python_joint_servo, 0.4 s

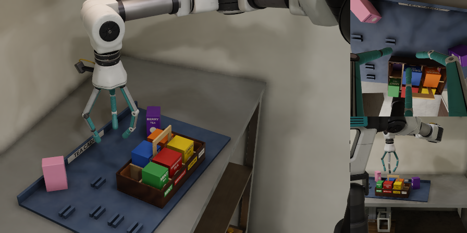R joints 55 63 -57 89 -105 91 -10, 510 -380 139, -1 0 -100, -85 -52 1, 55, tips 0 -49 199, 23 13 200, -23 13 200. Torso joints 454. Base. Camera 445 659 869, -7 -83 -55, -100 9 0
arm.servo_j([0.955, 1.104, -0.998, 1.546, -1.836, 1.581, -0.182])
arm.gripper.move(0.055)
arm.move_thumb(0.000, -0.049, 0.199)
arm.move_index(0.023, 0.013, 0.200)
arm.move_middle(-0.023, 0.013, 0.200)
torso.move(0.454)
base.move(0.000, 0.000, 0.000)

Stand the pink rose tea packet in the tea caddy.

arm.servo_j([1.077, 0.785, -1.008, 1.123, -1.969, 1.593, 0.063])
arm.move_index(0.023, 0.013, 0.199)
